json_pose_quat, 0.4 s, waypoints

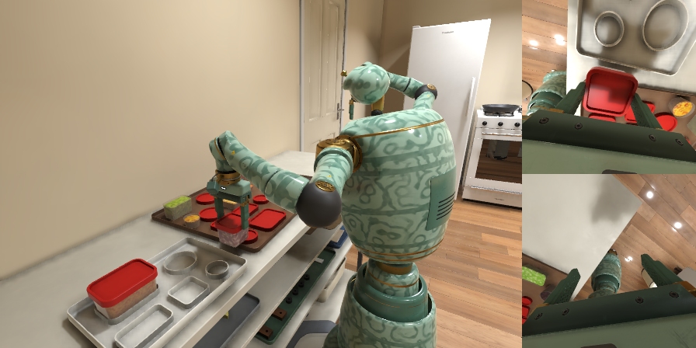R 412 -369 273, 1 0 -100, -42 -91 0, 110. L 206 544 104, 1 0 -100, 95 30 1, 79. Base. Camera -418 903 484, 76 -57 -33, -61 -79 -5
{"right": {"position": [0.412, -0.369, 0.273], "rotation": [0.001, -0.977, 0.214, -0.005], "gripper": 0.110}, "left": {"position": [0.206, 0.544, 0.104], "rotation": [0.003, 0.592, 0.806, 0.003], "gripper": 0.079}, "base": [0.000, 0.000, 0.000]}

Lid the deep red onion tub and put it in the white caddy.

{"left": {"position": [0.206, 0.545, 0.104], "gripper": 0.069}, "base": [-0.033, 0.078, -0.001]}
